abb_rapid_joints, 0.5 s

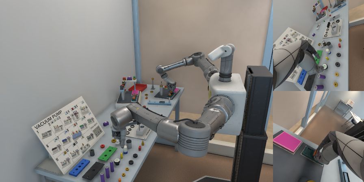R joints 66 90 -78 94 108 -105 -153, 459 -619 842, 7 -12 -99, -99 14 -9, 6, tips 16 35 134, 17 66 135, 7 48 68, -11 46 60. L joints 54 97 -50 120 112 -51 -20, 545 376 932, 0 0 -100, -59 81 0, 18, tips 15 -27 134, 17 -75 135, 7 -47 80, -11 -44 71. Torso joints 596. Base. Camera 145 1240 1583, 31 -88 -36, -95 -31 -5
T_ROB_R: MoveAbsJ [65.9,90.2,-78.4,93.8,107.6,-104.7,-152.8], vmax, fine, tool0;
T_ROB_R: g_MoveTo 6.2;
T_ROB_R: Set_thumb [16.0,34.7,133.8];
T_ROB_R: Set_index [16.7,65.9,135.5];
T_ROB_R: Set_middle [7.4,48.4,67.9];
T_ROB_R: Set_ring [-10.8,46.2,60.1];
T_ROB_L: MoveAbsJ [53.8,97.0,-49.7,120.2,112.1,-50.6,-20.1], vmax, fine, tool0;
T_ROB_L: g_MoveTo 17.8;
T_ROB_L: Set_thumb [14.6,-26.8,134.4];
T_ROB_L: Set_index [16.7,-74.6,135.3];
T_ROB_L: Set_middle [6.9,-47.0,79.7];
T_ROB_L: Set_ring [-10.9,-43.8,71.2];
Set_torso [595.8];
Set_base [0.0,0.0,0.0];

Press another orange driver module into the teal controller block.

T_ROB_R: MoveAbsJ [65.6,89.8,-78.5,93.6,107.2,-104.2,-152.6], vmax, fine, tool0;
T_ROB_R: g_MoveTo 0.0;
T_ROB_R: Set_thumb [20.0,70.7,117.3];
T_ROB_R: Set_index [23.4,30.2,117.1];
T_ROB_R: Set_middle [7.3,47.9,68.2];
T_ROB_R: Set_ring [-10.8,46.0,60.4];
T_ROB_L: g_MoveTo 18.2;
T_ROB_L: Set_thumb [15.0,-26.8,134.4];
T_ROB_L: Set_index [16.7,-74.8,136.0];
T_ROB_L: Set_middle [6.9,-47.1,80.0];
T_ROB_L: Set_ring [-11.0,-43.7,71.3];
Set_base [0.0,0.2,0.0];
